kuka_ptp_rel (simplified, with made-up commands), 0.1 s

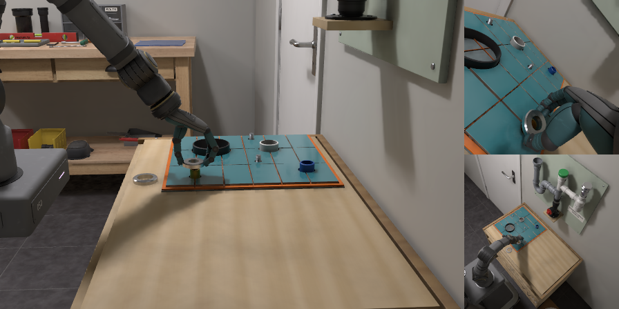R joints 31 16 47 130 95 -18 -90, 460 86 63, -1 0 -100, 100 -1 -1, 39, tips 11 12 104, 18 63 105, 4 64 105. Torso joints 481. Base. Camera 482 -928 406, 5 95 -31, 100 -6 0

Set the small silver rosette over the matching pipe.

PTP_REL {A1 -0.34, A2 0.43, A3 -0.32, A4 0.12, A5 -1.63, A6 -0.16, A7 1.53}
GRIP(24.5)
